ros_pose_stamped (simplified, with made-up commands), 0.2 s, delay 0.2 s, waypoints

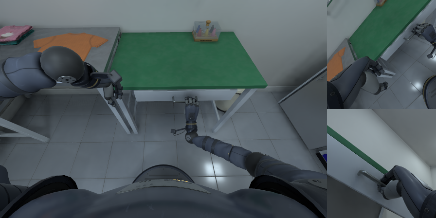R 565 -139 675, 98 1 -18, 18 1 98, 0, tips 14 43 122, 19 51 124, 4 49 122, -12 47 120, -27 54 109. L 406 183 884, -17 3 -98, -96 20 17, 27, tips 15 -26 124, 21 -68 125, 4 -68 125, -12 -68 122, -27 -70 109. Base. Head 0 57. Camera 121 0 1264, 54 0 -84, 0 -100 0
right_pose: {position: {x: 0.5648, y: -0.1393, z: 0.6746}, orientation: {x: 0.539, y: 0.549, z: 0.454, w: 0.449}}
right_gripper: {position: 0.0000}
right_thumb: {thumb_x: 0.0144, thumb_y: 0.0432, thumb_z: 0.1219}
right_index: {index_x: 0.0192, index_y: 0.0510, index_z: 0.1236}
right_middle: {middle_x: 0.0045, middle_y: 0.0492, middle_z: 0.1219}
right_ring: {ring_x: -0.0118, ring_y: 0.0469, ring_z: 0.1198}
right_little: {little_x: -0.0271, little_y: 0.0540, little_z: 0.1091}
left_pose: {position: {x: 0.4057, y: 0.1832, z: 0.8842}, orientation: {x: 0.629, y: -0.772, z: -0.067, w: 0.055}}
left_gripper: {position: 0.0272}
left_thumb: {thumb_x: 0.0151, thumb_y: -0.0258, thumb_z: 0.1244}
left_index: {index_x: 0.0206, index_y: -0.0678, index_z: 0.1252}
left_middle: {middle_x: 0.0039, middle_y: -0.0681, middle_z: 0.1252}
left_ring: {ring_x: -0.0124, ring_y: -0.0684, ring_z: 0.1219}
left_little: {little_x: -0.0275, little_y: -0.0700, little_z: 0.1093}
base: {forward: 0.0000, left: 0.0000, turn_left: 0.000}
head: {pan: -0.002, tilt: 1.002}

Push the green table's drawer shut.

right_pose: {position: {x: 0.5714, y: -0.1393, z: 0.6774}, orientation: {x: 0.540, y: 0.547, z: 0.453, w: 0.452}}
right_thumb: {thumb_x: 0.0203, thumb_y: 0.0737, thumb_z: 0.1047}
right_index: {index_x: 0.0197, index_y: 0.0363, index_z: 0.1162}
right_middle: {middle_x: 0.0043, middle_y: 0.0472, middle_z: 0.1208}
right_ring: {ring_x: -0.0118, ring_y: 0.0479, ring_z: 0.1208}
right_little: {little_x: -0.0276, little_y: 0.0543, little_z: 0.1093}
left_pose: {position: {x: 0.4047, y: 0.1824, z: 0.8846}, orientation: {x: 0.629, y: -0.773, z: -0.066, w: 0.052}}
left_gripper: {position: 0.0276}
left_thumb: {thumb_x: 0.0146, thumb_y: -0.0253, thumb_z: 0.1250}
left_index: {index_x: 0.0206, index_y: -0.0679, index_z: 0.1252}
left_middle: {middle_x: 0.0041, middle_y: -0.0684, middle_z: 0.1256}
left_ring: {ring_x: -0.0124, ring_y: -0.0678, ring_z: 0.1219}
left_little: {little_x: -0.0274, little_y: -0.0701, little_z: 0.1093}
